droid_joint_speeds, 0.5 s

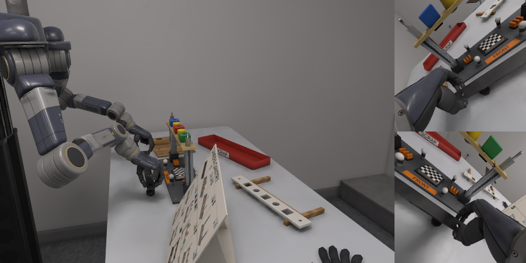R joints 56 37 -119 103 -3 -70 73, 404 -85 825, 0 0 -100, 100 1 0, 25, tips 15 26 124, 24 66 126, 7 65 125, -10 43 56, -22 42 51. L joints 96 47 -124 106 14 -47 41, 407 263 826, 0 0 -100, -100 0 0, 25, tips 15 -26 124, 24 -65 125, 6 -66 125, -10 -42 56, -22 -42 51. Torso joints 660. Base. Camera 334 -1144 1340, 22 93 -29, 97 -24 -2

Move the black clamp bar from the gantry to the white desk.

[0.01, -0.02, -0.05, -0.10, -0.04, 0.09, 0.04, 0.90, 0.000, 0.000, 0.000, 0.000, 0.000, 0.000, 0.000, 0.000, 0.000, 0.000, 0.000, 0.000, 0.000, 0.000, 0.000, -0.08, 0.02, -0.06, -0.11, -0.07, 0.10, 0.14, 0.90, 0.000, 0.000, 0.000, 0.000, 0.000, 0.000, 0.000, 0.000, 0.000, 0.000, 0.000, 0.000, 0.000, 0.000, 0.000, 0.001, 0.000, 0.000, 0.000]
